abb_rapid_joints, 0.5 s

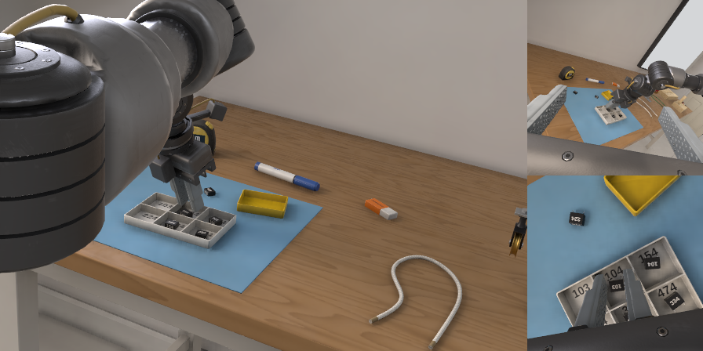R joints 91 -7 -122 48 -60 0 -13, 711 -68 31, 37 -10 -92, -28 -96 0, 21. L joints 13 46 24 125 -62 8 -89, 508 321 288, 67 -74 -7, -69 -66 31, 110. Torso joints 746. Camera -209 -501 536, 87 29 -41, 36 -92 11
T_ROB_R: MoveAbsJ [91.3,-7.1,-122.1,47.8,-60.2,0.3,-13.2], vmax, fine, tool0;
T_ROB_R: g_MoveTo 21.1;
T_ROB_L: MoveAbsJ [12.7,45.7,24.5,124.7,-61.9,7.7,-88.8], vmax, fine, tool0;
T_ROB_L: g_MoveTo 110.0;
Set_torso [746.1];

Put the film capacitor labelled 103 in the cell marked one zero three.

T_ROB_R: MoveAbsJ [90.1,-7.5,-122.6,46.4,-59.4,0.1,-13.7], vmax, fine, tool0;
